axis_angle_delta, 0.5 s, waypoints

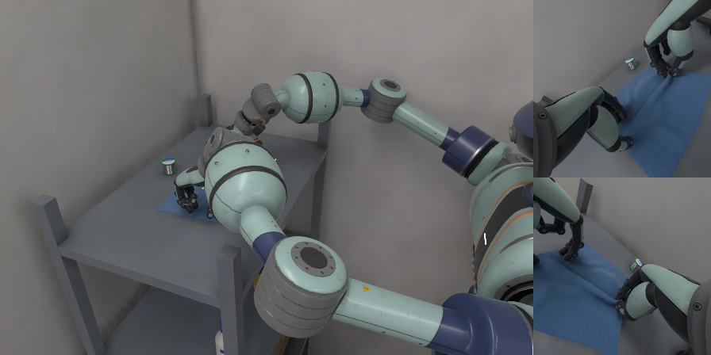R 703 -103 394, 1 3 -100, 97 22 1, 0, tips 16 44 122, 23 56 125, 5 53 124, -10 43 56. L 677 51 395, 1 -3 -100, -98 17 -1, 34, tips 15 -23 125, 24 -71 125, 6 -72 125, -10 -40 66. Camera 284 659 911, 31 -79 -52, -93 -37 0

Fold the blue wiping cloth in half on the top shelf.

right position: 0.2 -0.2 -0.7; rotation: -0.73 0.61 0.32 1.2; thumb: 0.2 1.9 -1.0; index: -0.2 -1.3 -0.5; middle: 0.0 -1.0 -0.6; ring: 0.0 0.0 0.0
left position: 0.2 0.0 -0.6; rotation: 0.52 -0.84 -0.16 1.0; gripper: 0.0; thumb: 0.3 -3.0 -0.9; index: -0.2 1.6 -0.4; middle: 0.0 1.5 -0.4; ring: 0.0 0.0 -0.5
